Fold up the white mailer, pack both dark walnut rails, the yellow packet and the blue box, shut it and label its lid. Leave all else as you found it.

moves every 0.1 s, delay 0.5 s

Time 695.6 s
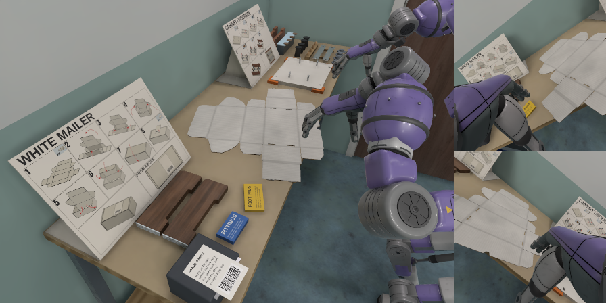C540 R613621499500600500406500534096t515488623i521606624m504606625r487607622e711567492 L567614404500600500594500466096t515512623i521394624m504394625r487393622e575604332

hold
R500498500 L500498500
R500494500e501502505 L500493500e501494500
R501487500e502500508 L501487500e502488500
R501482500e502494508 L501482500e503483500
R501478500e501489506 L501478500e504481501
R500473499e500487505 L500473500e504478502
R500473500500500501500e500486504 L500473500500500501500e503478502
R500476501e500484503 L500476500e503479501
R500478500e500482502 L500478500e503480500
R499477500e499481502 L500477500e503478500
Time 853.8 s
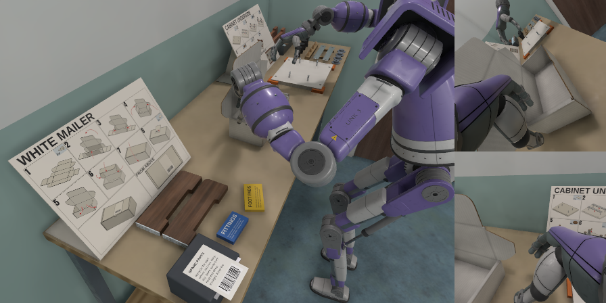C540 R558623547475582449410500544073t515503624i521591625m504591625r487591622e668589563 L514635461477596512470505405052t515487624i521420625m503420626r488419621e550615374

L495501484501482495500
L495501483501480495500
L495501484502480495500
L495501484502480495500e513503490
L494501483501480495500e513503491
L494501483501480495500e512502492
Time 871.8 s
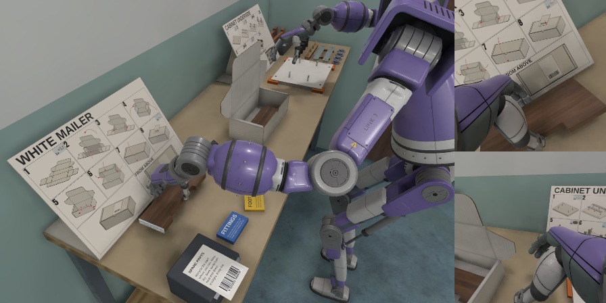C540 R558623547475582449410500544073t515503624i521591625m504591625r487591622e668589563 L463656391503600506590500457059t516491625i521418625m504417625r488418622e555611363

L538480533
L538481535
L533486538501501500500
L530492543
L527496547501501501500
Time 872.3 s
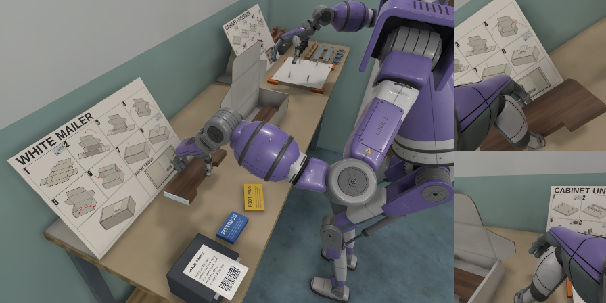C540 R558623547475582449410500543073t515503624i521591625m504591625r487591622e668589563 L480644406503600506590500456059t516491625i521418625m504417625r488418622e564613358

L526498548
L525498548501501501500
L525498548
L525498549501501501500
L526498549501501501500
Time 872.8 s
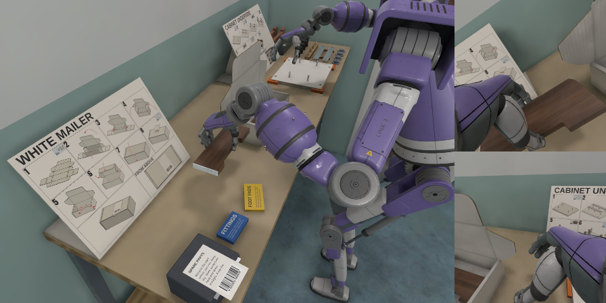C540 R558623547475582449410500544073t515503624i521591625m504591625r487591622e668589563 L498636425502600506589501455059t516491625i521418625m504417625r488418622e566616360

L526498549501501501500
L525498547
L523500544
L522502542500500499500
L520503539499501498500
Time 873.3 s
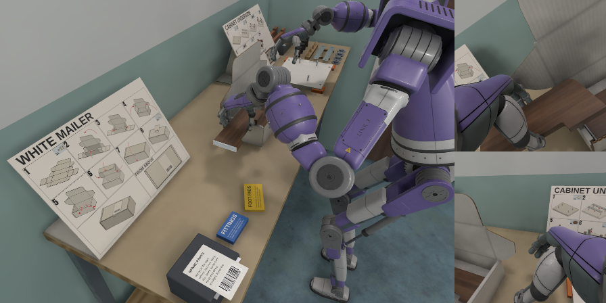C540 R558623547475582449410500544073t515503624i521591625m504591625r487591622e667589563 L511636449500600508589503454059t516491625i521418625m504417625r488418622e562624375

L519503537499501498500
L520504538499500498500
L518505535499500498500e501500532
L512514523e502501514
L504524508e505503496
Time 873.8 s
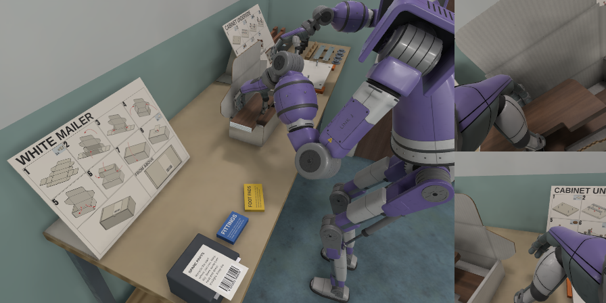C540 R558623547475582449410500544073t515503624i521591625m504591625r487591622e667589563 L524636473500600508589504454059t516491625i521418625m504417625r488418622e560630397

L501531500e510506486
L500530499e510506487
L500526499e509505490
L500520500e506503493
L500516500
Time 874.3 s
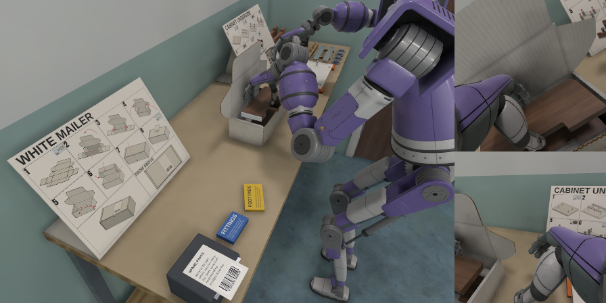C540 R558623547475582449410500544073t515503624i521591625m504591625r487591622e668589563 L532639491503600506588500453059t516491625i521418625m504417625r488418622e561631413

L500513499
L500508499
hold
hold
hold
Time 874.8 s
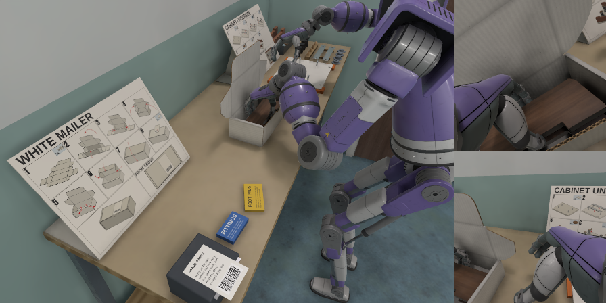C540 R558623547475582449410500544073t515503624i521591625m504591625r487591622e668589563 L533653491503600506588500453059t516491625i521418625m504417625r488418622e565634407

L500500500500500500500
hold
hold
L500500500
hold
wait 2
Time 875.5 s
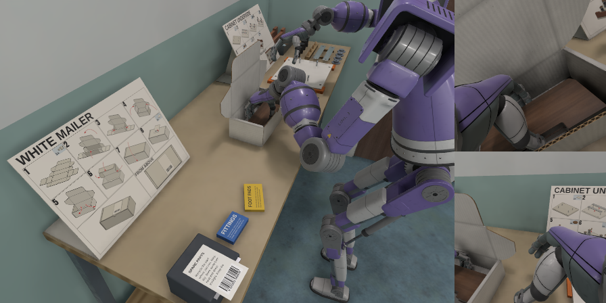C540 R558623547475582449410500544073t515503624i521591625m504591625r487591622e668589563 L533656490503600507588501453059t516491625i521418625m504418625r488418622e566634406

hold
Lt500480498i499511499m501505499r500503500
Lt500494500i500503500m500502500r500501500
Lt500501500i500499500m500499500r500499500
Lt500501500i500499500m500498500r500498500
Lt500501500i500498500m500498500r500498500
Lt500502500i500498500m500497500r500497500
Li500498500m500497500
hold
Lm500497500
hold
L499498500
L499491500
L499482500
L499472499
L498465497m499498499
L497460495499500499500
L498462495
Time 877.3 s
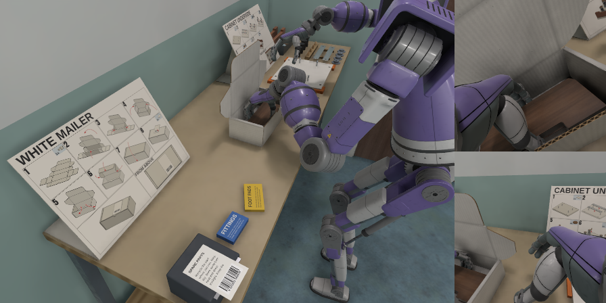C540 R558623547475582449410500544073t515503624i521591625m504591625r487591622e668589563 L533656490503600507588501453066t516495625i521414625m504414626r488414622e566634406

L499476497m500499500
L499491499500500500500t500499500
Li500499500m501501500r500499500
L500500500
L498500495499499500500t500503500i500495500m501497500r500495500
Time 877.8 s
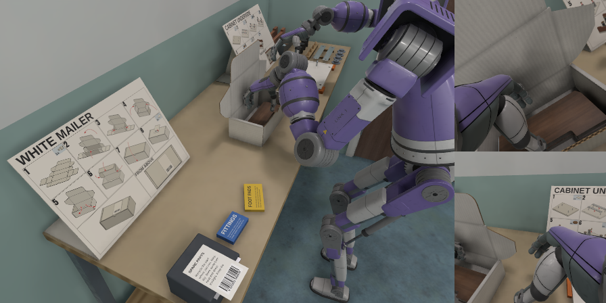C540 R558623547475582449410500544073t515503624i521591625m504591625r487591622e668589563 L532642489503600507588500453067t516495625i521414625m503413625r488414622e562632410

L491499478498497501500t499509500i500490500m500491501r500490500
L483497459497495501500t499511500i500489501m500489501r500488500e494497468
L479497449497494501500i500492500
L479497449497493501500
L479498448497493501500
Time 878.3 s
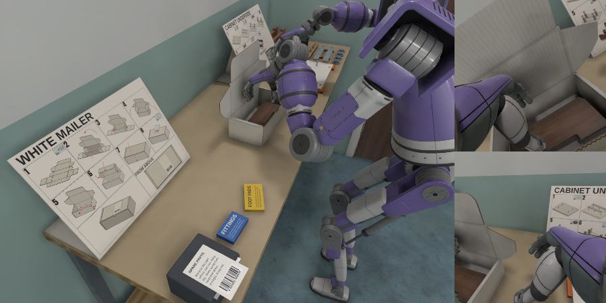C540 R558623547475582449410500544073t515503624i521591625m504591625r487591622e668589563 L531635488503600506589500453067t516495625i521413625m504412625r488413622e560631413

L479500447498493501500
L480502448500494500500
L481503448502493500500
L481503446502493499500
L481504447502493499500e518487455
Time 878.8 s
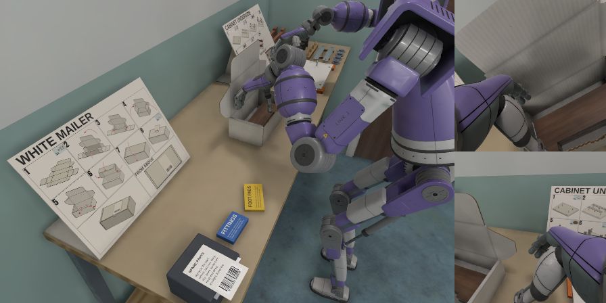C540 R558623547475582449410500544073t515503624i521591625m504591625r487591622e668589563 L525634472502600503592500460089t515506625i521401626m504402626r487401622e558629398

L482504448503493499500
L486506448503492500500
L499512449501491500500
L513519451500491500500
L520522453499492500500
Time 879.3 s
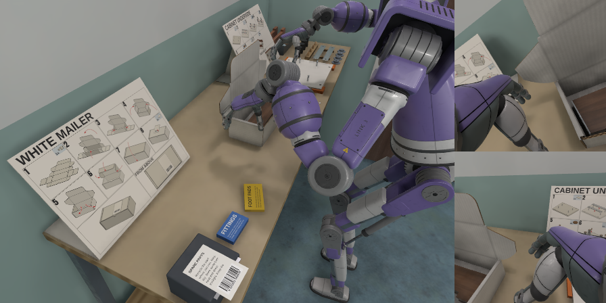C540 R558623547475582448410500544073t515503624i521591625m504591625r487591622e668589563 L513635442501600504596500472090t515506625i521401625m504401626r488400622e564626375

L521522452499491500500
L520522452499491500500
L519521456500492500500
L512513472499495500500
L505505489
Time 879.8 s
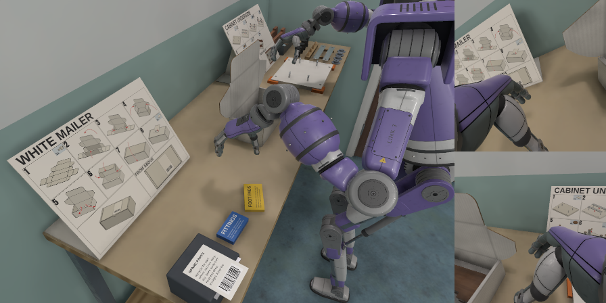C540 R558623547475582448410500544073t515503624i521591625m504591625r487591622e668589563 L510640416501600508599500486090t515506625i521401625m504401626r488400622e580620357

hold
L500500501500500500500
hold
L500502500t500497500i500504500m500503500r500503500
L499511500t500492500i500509500m500508500r500508500
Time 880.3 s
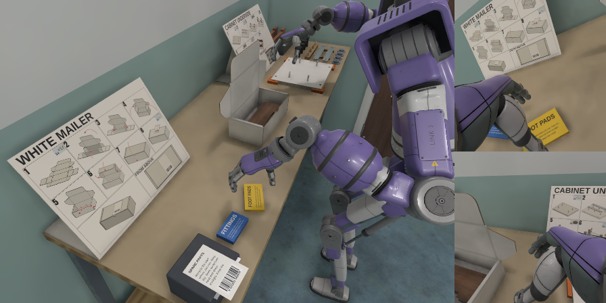C540 R558623547475582448410500544073t515503624i521591625m504591625r487591622e668589563 L519650395500600507600500499090t515506625i521401625m504401626r488400622e606617350

L499520501t500489500i500512500m500511500r500511500
L500523501t500490500i500512500m500511500r500511500
L501522500t500490500i500512500m500512500r500511500
L501519500t500490500i500512500m500512500r500512500
L500515500t500490500i500510500m500512500r500512500
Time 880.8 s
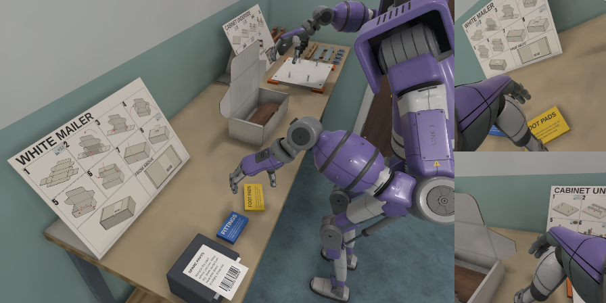C540 R558623547475582449410500544073t515503624i521591625m504591625r487591622e668589563 L520650394500600507600500499090t515506625i521401625m504401626r488400622e606617351

L500508500t500491500i500505500m500506500r500505500
Lt500498500i500502500m500500499r500502500
Lt501490499i500504499m500501499
Lt501484498i500508499m500503499r500502499
Lt501482498i500509499
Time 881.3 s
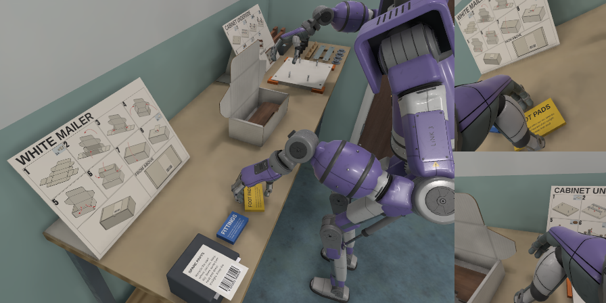C540 R558623547475582449410500544073t515503624i521591625m504591625r487591622e668589563 L519659394500600507600500499059t515491625i521419625m504417626r488416622e609619353

Lt501481497i500511498m500506499
hold
hold
hold
hold
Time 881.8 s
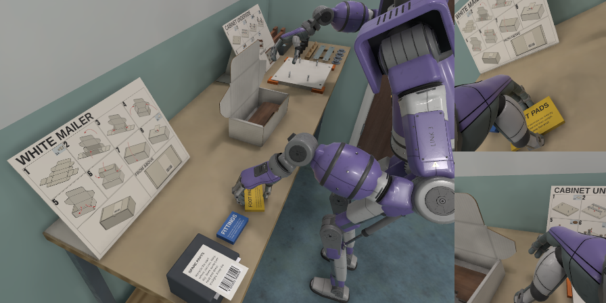C540 R558623547475582449410500544073t515503624i521591625m504591625r487591622e668589563 L519662395499600507600501499051t515488625i521423625m504422625r488423622e609620354

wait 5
L500493500
L500485500
L500479500
L499478503
L491476518500505500500
L482474535500511500500
L477474544500515500500
L477474546500515499500
